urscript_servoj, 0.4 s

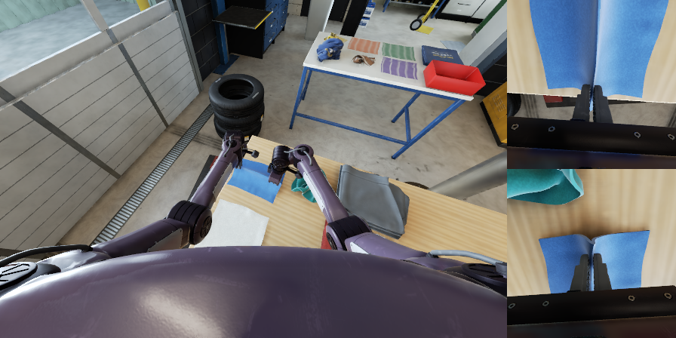R joints 23 5 -19 67 -64 -79 14, 508 -108 858, 4 -2 -100, -91 42 -5, 5. L joints 31 -12 -13 50 15 -79 67, 591 70 861, 4 -2 -100, -90 42 -5, 4. Torso joints 884. Base. Head 0 58. Camera 126 -1 1580, 53 0 -85, 0 -100 0
servoj([0.4015, 0.0868, -0.3256, 1.1659, -1.1100, -1.3809, 0.2428]) # right
rq_move(242) # right
servoj([0.5358, -0.2019, -0.2192, 0.8660, 0.2634, -1.3753, 1.1624]) # left
rq_move(245) # left
set_torso([0.884])
set_base([0.000, 0.000, 0.0000])
set_head([0.0012, 1.0112])

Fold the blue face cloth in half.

servoj([0.3671, 0.0994, -0.3225, 1.3306, -1.1741, -1.4541, 0.2824]) # right
rq_move(239) # right
servoj([0.4370, -0.1690, -0.2499, 1.1130, 0.2446, -1.4184, 1.2285]) # left
rq_move(255) # left
set_base([0.000, 0.000, 0.0001])
